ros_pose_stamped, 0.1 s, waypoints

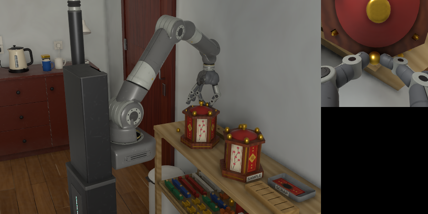R 634 198 197, 0 0 -100, -47 88 0, 14, tips 0 -20 175, 30 95 176, 0 18 177, -30 95 176. Base. Camera -559 -1283 826, 49 81 -33, 85 -52 0
pose: {position: {x: 0.6344, y: 0.1983, z: 0.1970}, orientation: {x: 0.240, y: -0.971, z: 0.000, w: 0.002}}
gripper: {position: 0.0140}
thumb: {thumb_x: 0.0000, thumb_y: -0.0198, thumb_z: 0.1750}
index: {index_x: 0.0303, index_y: 0.0952, index_z: 0.1764}
middle: {middle_x: 0.0000, middle_y: 0.0175, middle_z: 0.1774}
ring: {ring_x: -0.0303, ring_y: 0.0946, ring_z: 0.1761}
base: {forward: 0.0000, left: 0.0000, turn_left: 0.000}

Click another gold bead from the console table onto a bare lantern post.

pose: {position: {x: 0.6341, y: 0.1982, z: 0.1987}, orientation: {x: 0.239, y: -0.971, z: -0.001, w: 0.001}}
gripper: {position: 0.0014}
thumb: {thumb_x: 0.0000, thumb_y: 0.0030, thumb_z: 0.1647}
index: {index_x: 0.0303, index_y: 0.0959, index_z: 0.1758}
middle: {middle_x: 0.0000, middle_y: -0.0179, middle_z: 0.1588}
ring: {ring_x: -0.0303, ring_y: 0.0951, ring_z: 0.1760}
base: {forward: 0.0008, left: 0.0000, turn_left: -0.001}
